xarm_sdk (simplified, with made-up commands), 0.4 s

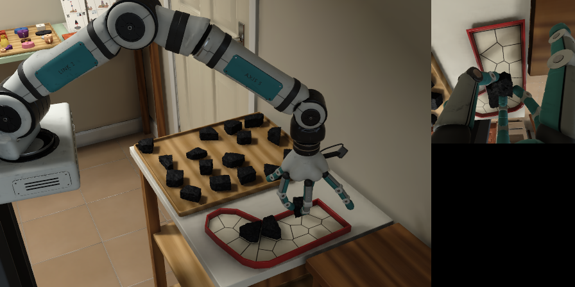R 667 -237 98, 0 0 -100, -77 -64 0, 37, tips 0 -26 147, 106 -34 134, 16 22 147, -16 22 147, -106 -34 135. Base. Camera 217 -1089 849, 23 82 -52, 96 -29 -3
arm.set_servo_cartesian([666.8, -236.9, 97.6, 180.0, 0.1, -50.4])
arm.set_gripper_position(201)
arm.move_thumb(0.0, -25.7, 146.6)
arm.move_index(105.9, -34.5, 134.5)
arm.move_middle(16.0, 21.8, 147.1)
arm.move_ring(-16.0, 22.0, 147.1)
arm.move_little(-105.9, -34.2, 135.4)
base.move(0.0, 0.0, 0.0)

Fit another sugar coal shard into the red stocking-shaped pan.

arm.set_servo_cartesian([666.7, -236.2, 91.7, 180.0, 0.1, -50.4])
arm.set_gripper_position(121)
arm.move_thumb(0.0, -23.1, 145.5)
arm.move_index(105.6, -34.4, 134.7)
arm.move_middle(14.0, 19.1, 146.5)
arm.move_ring(-14.3, 19.5, 146.7)
arm.move_little(-109.4, -35.1, 132.2)
base.move(-0.2, -0.2, 0.0)
